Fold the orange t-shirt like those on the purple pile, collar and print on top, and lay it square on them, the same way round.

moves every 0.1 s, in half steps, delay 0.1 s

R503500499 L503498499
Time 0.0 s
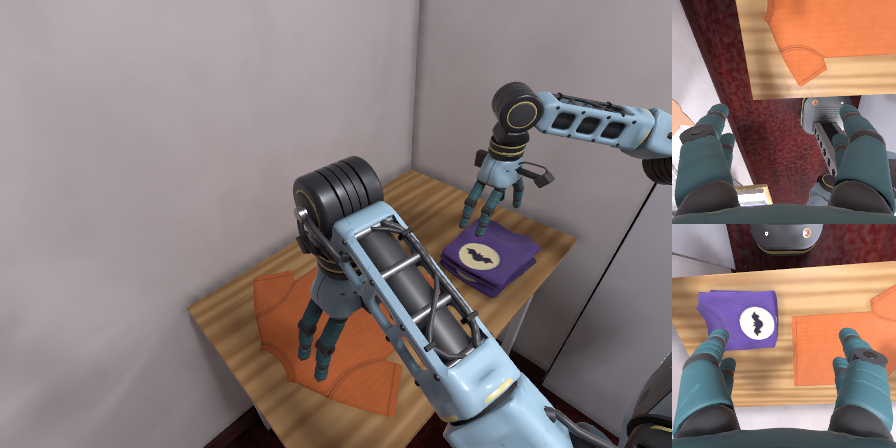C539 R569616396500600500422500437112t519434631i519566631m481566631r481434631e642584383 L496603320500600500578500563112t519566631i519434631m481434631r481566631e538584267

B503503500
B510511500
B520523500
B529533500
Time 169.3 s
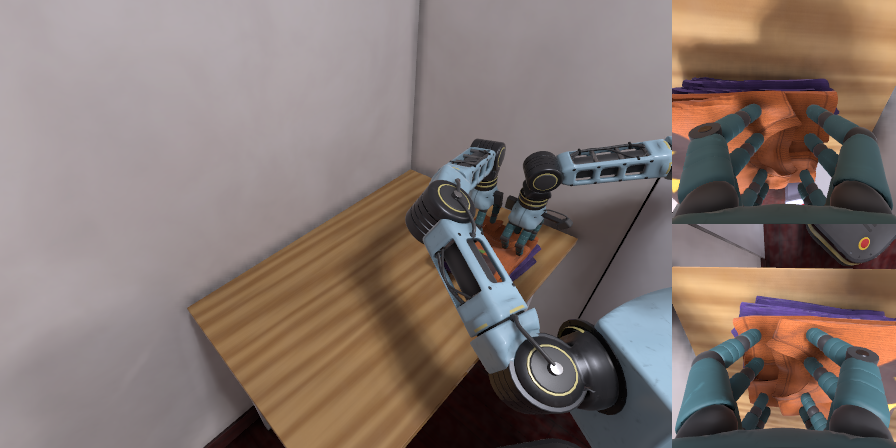C539 R603660420506599512428512431047t518469631i519531631m481531631r481469631e671592388 L584660439512599505571488569046t518531631i519469631m481469631r481531631e536597372

L501502498
hold
R501500498
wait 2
R503500499 L503500499
R504500501 L504500501
R508500503 L508500503503502499500i500501500
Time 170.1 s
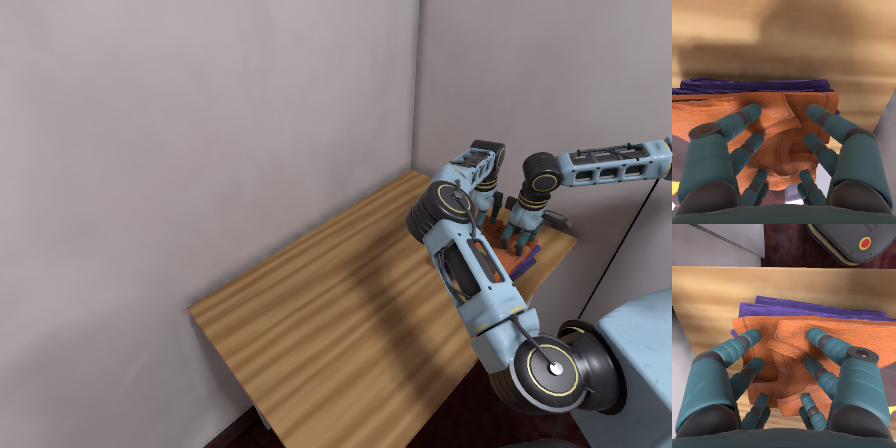C539 R603660420506599512428512431047t518469631i519531631m481531631r481469631e671592388 L584660439512599505571488569046t518531631i519469631m481469631r481531631e536597372

R508500506503502499500 L509500504
R510500507 L510500507
R510500507 L510500507
R510502507500502500500 L512500508500502500500
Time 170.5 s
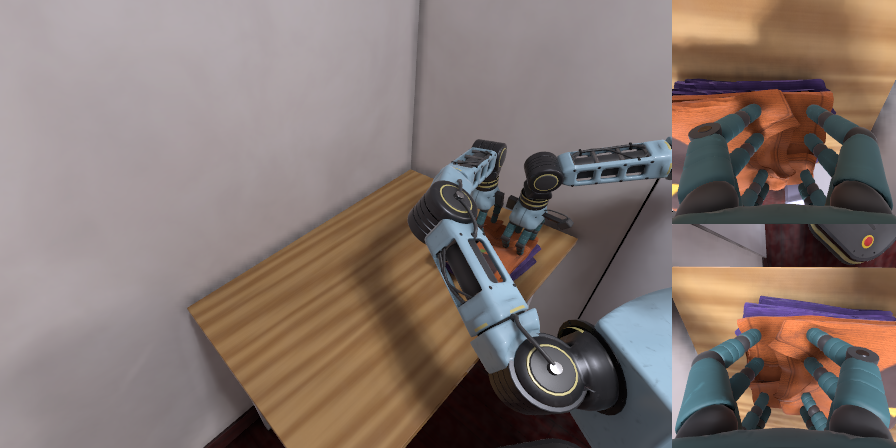C539 R604660421506599513428513432047t518469631i519531631m481531631r481469631e672592388 L586660440512599506572487568046t518531631i519469631m481469631r481531631e538597373

R511502505 L512500508
R511500505i500499499 L513500506501502498500
R509500504 L511500505
R508500506 L509500504m500501500
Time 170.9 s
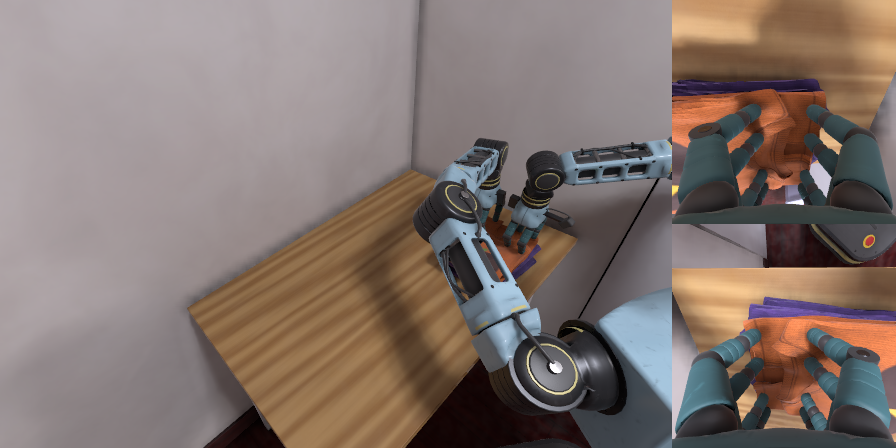C539 R606661422506599512427513432047t518469631i519531631m481531631r481469631e673593389 L588661441512599506573487568046t518531631i519469631m481469631r481531631e540598374

Ri500499500 L507500504
hold
R503500499
hold
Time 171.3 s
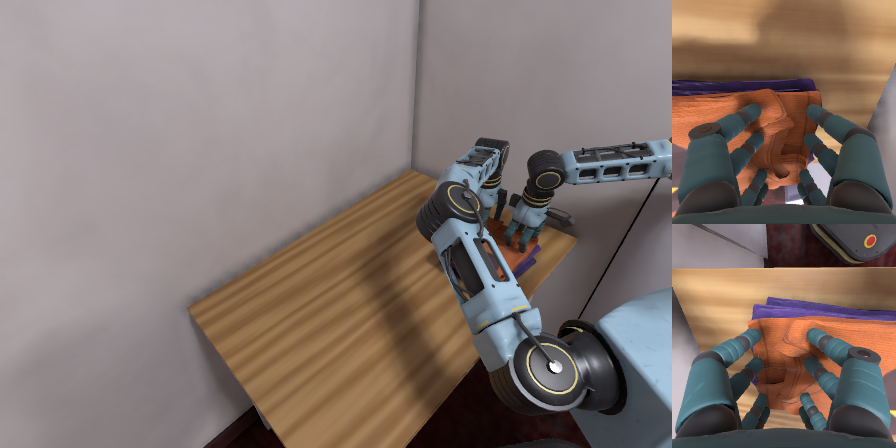C539 R606661423506599512427513433047t518469631i519532631m481531631r481469631e673593389 L588661442513599506573487567045t518531631i519470630m481469631r481531631e541599374

Li500502499
hold
hold
Ri500499501
Li500501500m500500499
hold
Ri500498500 Li500501501
hold
Li500501501m500500501
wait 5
Li500500499
hold
hold
Ri500498499
hold
hold
hold
hold
Ri500500501 Li500500501
hold
Lm500500499
hold
Ri500501500
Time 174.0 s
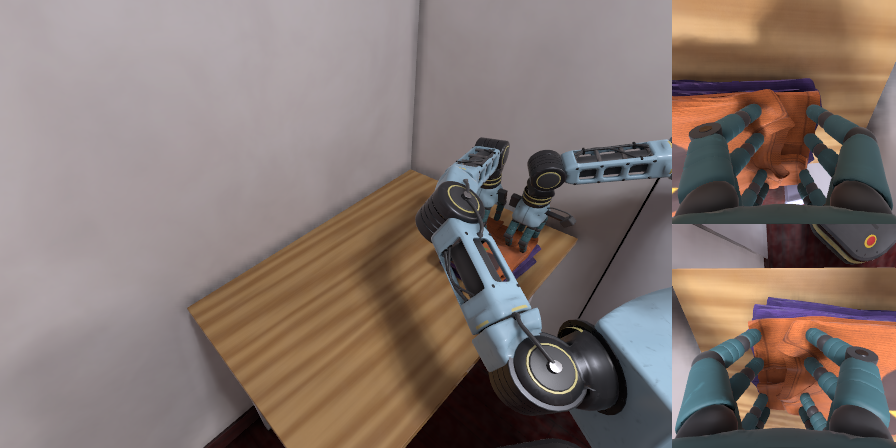C539 R606661423506599512427513432046t518469631i519531631m481531631r481469631e673593389 L588661442513599506573487567046t518531631i519469631m481469631r481531631e541599374

hold
Lm500500501
hold
Li500501500
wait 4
Li500501499
hold
Ri500501499
hold
hold
Lm500500499
hold
R500500500501502498500i500500501 L501500498i500500501
R502502501 L503500499500502500500
R503502502 L504500501
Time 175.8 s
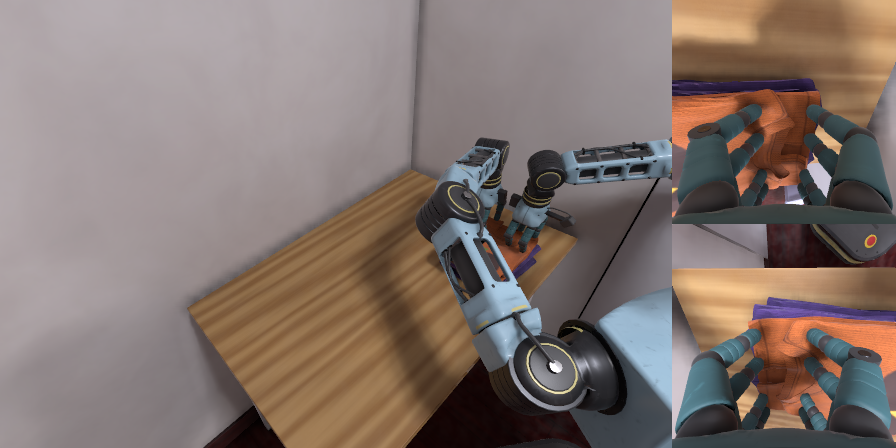C539 R606661423507599512427513433047t518469631i519531631m481531631r481469631e673593389 L588661442513599506573487567046t518531631i519469631m481469631r481531631e541599374

R505502503 L506500502
R507500504 L509500504i500501500m500500501
R508500506 L509500504
R510500507501500498500 L510500507
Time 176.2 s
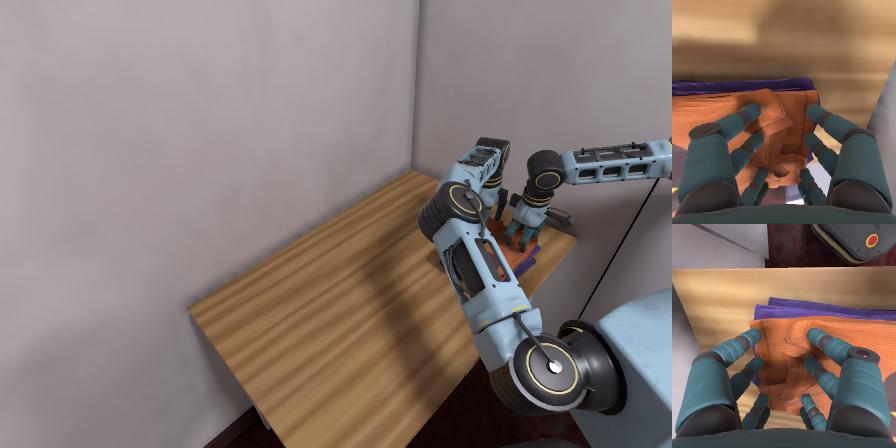C539 R607661423507599512427514433048t518469631i519532631m481531631r481469631e673593389 L589661443513599506573487567047t518531631i519468631m481468631r481531631e543600375

R510502507 L508500506501500498500
R510502507 L510500507
R510500507i500498500 L509500504i500502499
R510500507 L509500504503500499500
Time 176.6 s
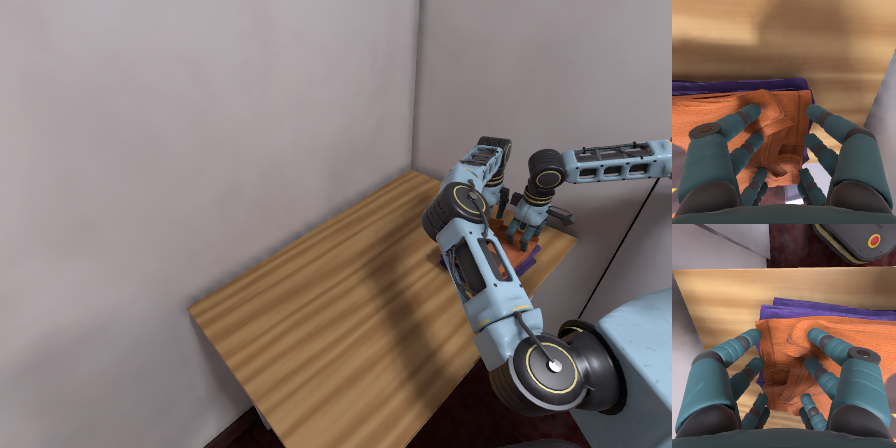C539 R608661425507599513427514433048t518469631i519533631m481531631r481469631e674593389 L591661444513599506573486567047t518531631i519468631m481468631r481531631e545600375

R510500507501500498500i500497500 L508500506
R508500506 L507500504
R508500503i500496500 L505500503
R506500502503500499500 Li500501500
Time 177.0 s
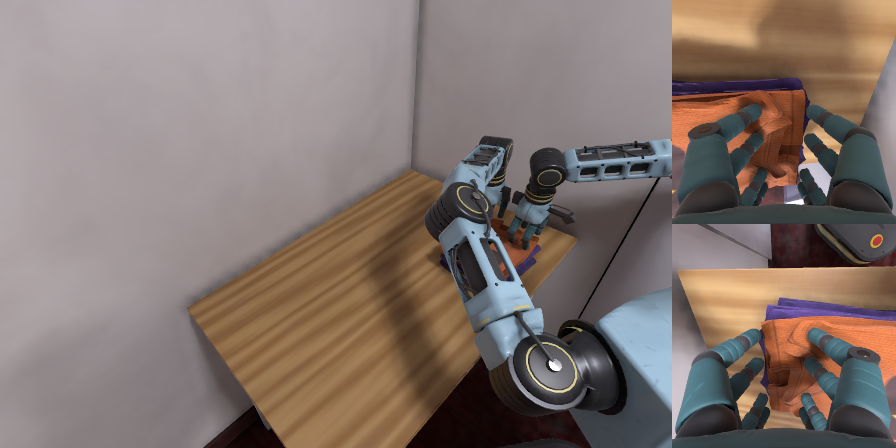C539 R610661426508599513427514433048t518469631i519532631m481531631r481469631e675593389 L592661445513599507573486567045t518531631i519469631m481468631r481531631e546601376

hold
hold
Lm500501499
hold
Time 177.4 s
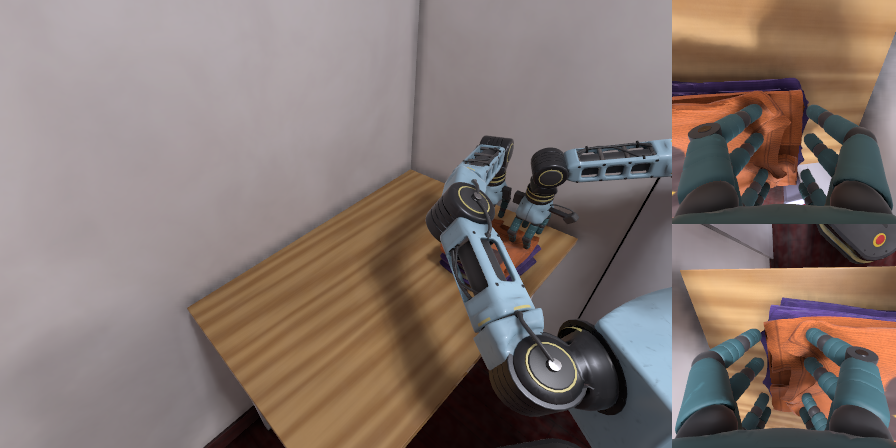C539 R610661426508599514427515433046t518469631i519531631m481531631r481469631e675593389 L592661446513599507573486567046t518531631i519469631m481469631r481531631e546601376

Li500500501
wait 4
L503500499
R503500499i500499499 L504500501501500498500
R504500501501502498500 L506498502
R507500504 L506498502
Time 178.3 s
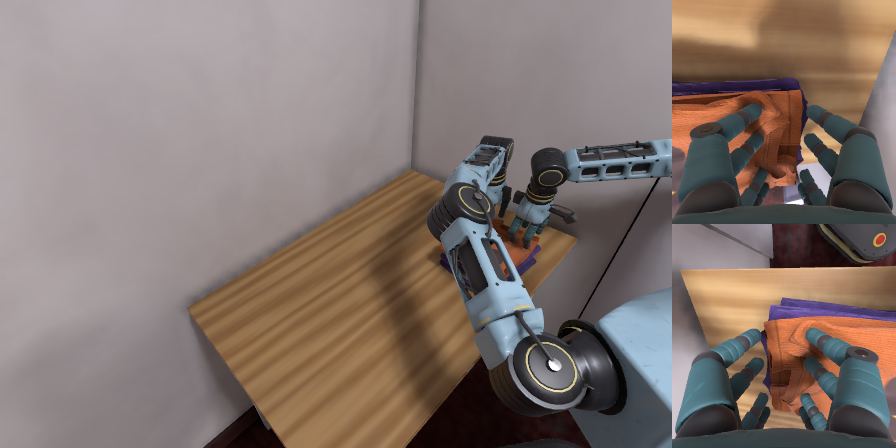C539 R610661426508599514427515433046t518469631i519530631m481531631r481469631e675593389 L593661446514599507573485567046t518531631i519469632m481469631r481531631e546601376

R507500504i500499500e494496498 L508498503501502498500i500500499
R507500504501500498500 L507500504
R508500503 L507500504502500497500i500501499
R508500506502500497500i500499500 L508498506502500497500
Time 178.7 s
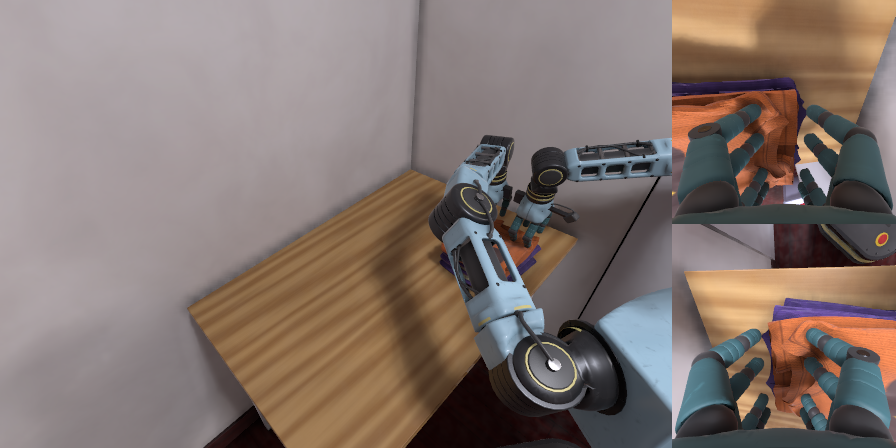C539 R611661427509599514427516434046t518469631i519531631m481531631r481469631e675592388 L594661447515599508573484566046t518531631i519469631m481469631r481531631e548602376

R508500506 L509498504
R510500507 L511498505502500497500
R511500505504500498500 L511500505
R511500505i500499501 L510500507502500497500m500500501
